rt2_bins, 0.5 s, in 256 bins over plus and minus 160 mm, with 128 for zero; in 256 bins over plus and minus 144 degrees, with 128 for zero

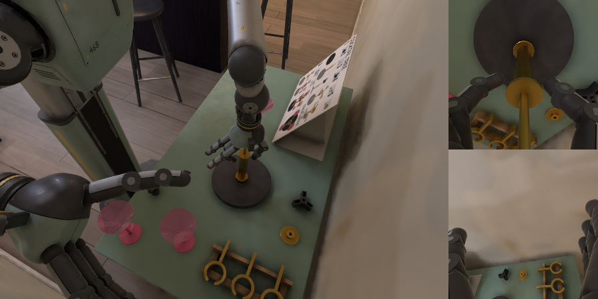R 489 -435 479, 98 7 -17, 0 -93 -38, 126, tips 0 -75 145, 23 74 147, 0 74 147, -23 74 147. L 519 -63 146, 0 0 -100, 90 43 0, 43, tips 0 32 144, 23 -103 129, 0 -29 147, -23 -103 129. Base. Camera 582 -491 761, -17 57 -80, 96 29 1

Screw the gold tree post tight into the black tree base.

0 128 128 128 128 128 128 0 128 128 128 128 128 128 128 128 128 128 128 128 129 127 128 128 128 181 169 128 128 128 128 128 128 128 128 128 128 128 128 128 128 128
